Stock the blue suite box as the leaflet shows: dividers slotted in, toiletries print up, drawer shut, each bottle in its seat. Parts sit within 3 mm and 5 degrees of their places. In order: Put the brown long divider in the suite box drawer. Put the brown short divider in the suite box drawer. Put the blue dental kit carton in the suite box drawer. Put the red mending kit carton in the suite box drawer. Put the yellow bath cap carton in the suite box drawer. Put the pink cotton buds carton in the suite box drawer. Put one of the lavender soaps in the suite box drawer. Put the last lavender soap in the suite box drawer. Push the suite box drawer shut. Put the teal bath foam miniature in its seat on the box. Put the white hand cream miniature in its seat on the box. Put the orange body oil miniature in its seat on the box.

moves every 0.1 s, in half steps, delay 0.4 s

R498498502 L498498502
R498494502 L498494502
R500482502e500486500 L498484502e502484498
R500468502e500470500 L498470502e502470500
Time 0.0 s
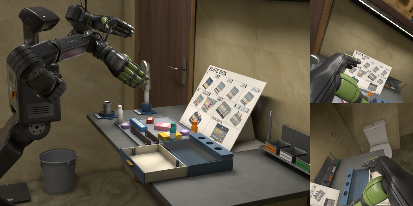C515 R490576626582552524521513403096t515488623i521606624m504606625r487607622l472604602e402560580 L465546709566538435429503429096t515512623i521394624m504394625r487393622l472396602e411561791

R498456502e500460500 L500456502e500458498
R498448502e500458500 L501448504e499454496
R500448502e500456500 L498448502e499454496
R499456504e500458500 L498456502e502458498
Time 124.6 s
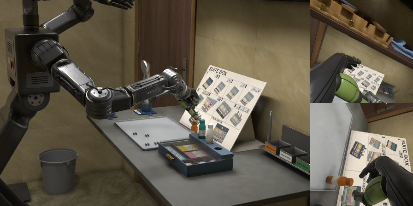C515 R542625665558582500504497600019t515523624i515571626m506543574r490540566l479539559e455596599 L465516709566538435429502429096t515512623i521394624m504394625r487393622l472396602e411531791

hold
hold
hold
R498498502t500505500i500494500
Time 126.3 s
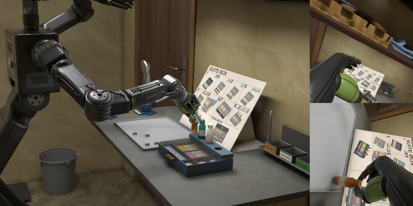C515 R542629665558581500504497600006t515531624i516559625m506544573r490540565l479539558e454598599 L466516709566539435429502429096t515512623i521394624m504394625r487393622l472396602e411531791

R508410455500508500500m500500497r500500497l500500498
R513418440500510500500t501512497m500500497l500500498
R518430426500512500500m500500497r500501497l500500498
R520442417500514500500m500500497l500501498
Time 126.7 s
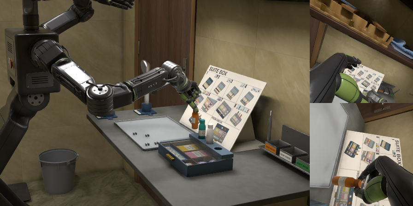C515 R543614663558581499505497600005t515531624i516559625m506544569r490540561l479540555e456593599 L465516709566538435429502429096t515512623i521394624m504394625r487393622l472396602e411531791

R521452411500514500500
R522460409500516500500m500501498r500501498l500501499
R522472407500516500500
R523482404498516498500
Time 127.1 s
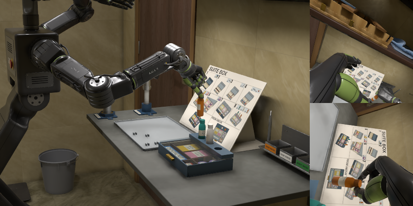C515 R546598648558581495513497599005t515531624i516559625m507544566r490540558l479540553e456586595 L465516709566538435429503429096t515512623i521394624m504394625r487393622l472396602e411531791

R523500404498516500500m500500499r500502499l500501499
R522516409500516500500
R517544424500514498500
R512568444498510498500
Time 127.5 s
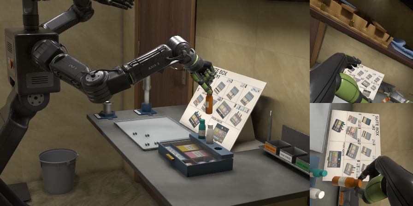C515 R552591627557582489525496597006t515532624i516559625m507545563r490541556l478541551e455580593 L465516709566538435429502429096t515512623i521394624m504394625r487393622l472396602e411531791

R505576470
R500570492500502500500
R498554498e493514497
R496536501
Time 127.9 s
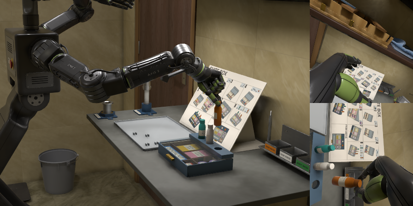C515 R557598608555582483535496594006t515532624i516559625m507545563r490543556l478542550e454580591 L466516709566539435429502429096t515512623i521394624m504394625r487393622l472396602e411531791

R494518501
hold
hold
hold
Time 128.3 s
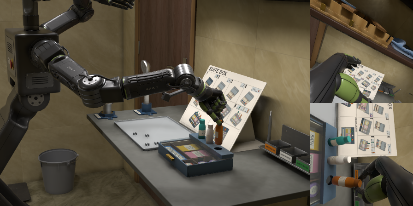C515 R558613605555582482536497593006t515532624i516559625m507545563r490543556l478542550e452584590 L466516709566539435429502429096t515512623i521394624m504394625r487393622l472396602e411531791

hold
R500500502498500502500
R503504503497500503500
R501506506497500503500
R497506505
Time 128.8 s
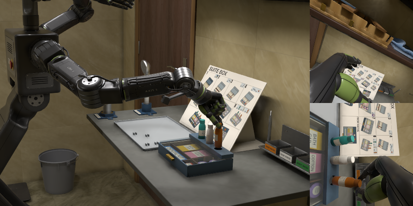C515 R557614605555581482536497593006t515532624i516559625m507545563r490543556l478542550e451584590 L465516709566538435429502429096t515512623i521394624m504394625r487393622l472396602e411531791

R496504501
R496504499
R496506501
R497506503
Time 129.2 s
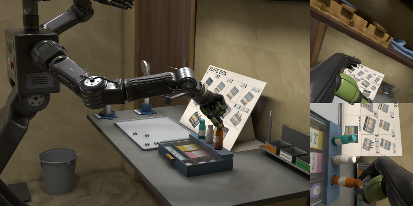C515 R558616606553582480536499593006t515532624i516559625m507545563r490543556l478542550e453585592 L466516709566539435429502429096t515512623i521394624m504394625r487393622l472396602e411531791

R496506501
R496506501
R496504501
R496504501
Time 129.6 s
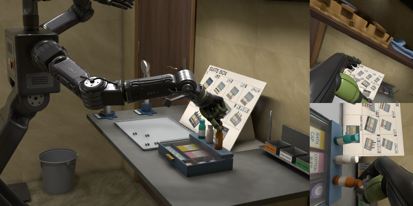C515 R558618606553582480536499593006t515532624i516559625m507545563r490543556l478542550e452586592 L465516709566539435429502429096t515512623i521394624m504394625r487393622l472396602e411531791

R496502501
R496502501
hold
hold
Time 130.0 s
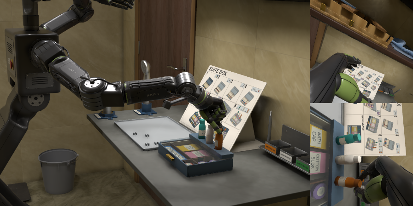C515 R558620606553582480536499593006t515532624i516559625m507545563r490543556l478542550e452587592 L465516709566539435429502429096t515512623i521394624m504394625r487393622l472396602e411531791

R496498501
hold
R498498500
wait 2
R496498501
Rt501506498i501494498
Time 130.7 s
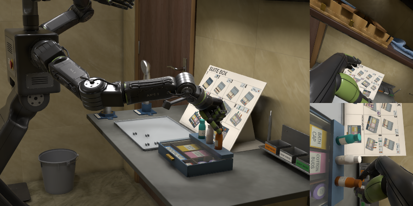C515 R558620606553582480536499593006t515532624i516559625m507545563r490543556l478542550e452587592 L466516709566539435429502429096t515512623i521394624m504394625r487393622l472396602e411531791

R496496501t501500500i500499500
Rt500498500i500502500
Rt500496500i500504500
R498490500t500490500i500512500m500500502r500499502l500499501
R496478501t500478500i499524500m500497504r500497503l501498505
R493464504t500482500i499520500m500499509r500498506l500499504
R488452511t500489500m500499507r500499504l501498504
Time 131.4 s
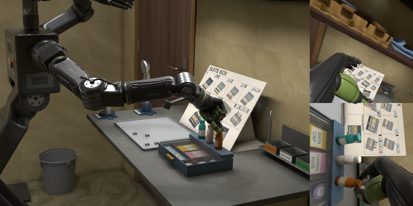C515 R558620606553582480536499593008t515530624i516561625m507545563r490543556l478542550e452587592 L466516709566539435429502429096t515512623i521394624m504394625r487393622l472396602e411531791

R477450526i500503500m500501506l500499504
R461458544m499501503r500500502l501499504
R446466558l500500503
R439470565m500500501r500500502e458420460
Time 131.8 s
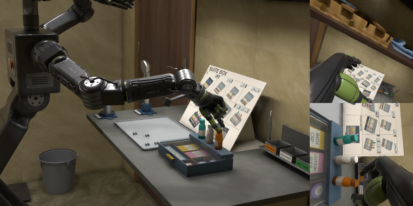C515 R558616606553582480536499593035t515512624i515582626m507543567r490541559l478540554e452585591 L466516709566539435429502429096t515512623i521394624m504394625r487393622l472396602e411531791

R440470569m500500501r500500502l500500501e467390471
R443474566e472390486
R449478557r500500502e481422496
R457480545
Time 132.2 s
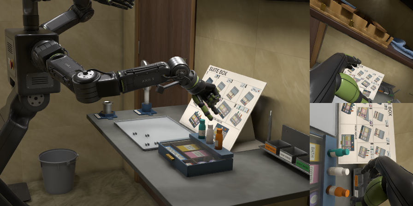C515 R551607615553582479536500593040t515509624i515585626m506544573r490541563l479539558e446577585 L466516709566538435429502430096t515512623i521394624m504394625r487393622l472396602e411531791

R469484534
R477490524
R487492513
R493494506
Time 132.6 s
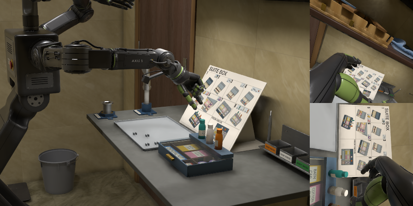C515 R539602629553582479536500593040t515509624i515585626m506544574r490541565l478539559e440555581 L465516710566538435429502429096t515512623i521394624m504394625r487393622l472396602e411531791

hold
hold
hold
hold
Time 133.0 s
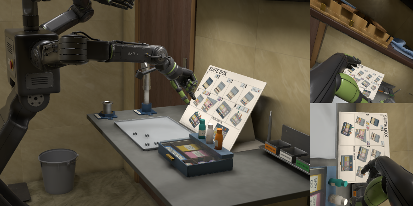C515 R534600634554582480536499593040t515509624i515585626m506544574r490541566l478539559e439550582 L466516709566539435429502429096t515512623i521394624m504394625r487393622l472396602e411531791

hold
hold
hold
hold
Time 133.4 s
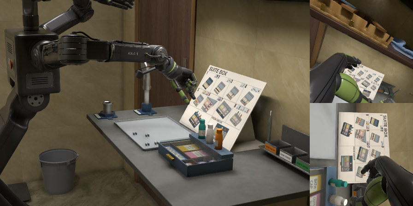C515 R534600635553582480536499593040t515509624i515585626m506544574r490541566l478539559e438550582 L465516709566539435429502429096t515512623i521394624m504394625r487393622l472396602e411531791

hold
hold
hold
hold
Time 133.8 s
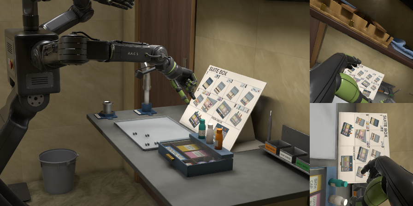C515 R534600635553582480536499593040t515509624i515585626m506544574r490541566l478539559e438550582 L465516709566539435429502429096t515512623i521394624m504394625r487393622l472396602e411531791

done
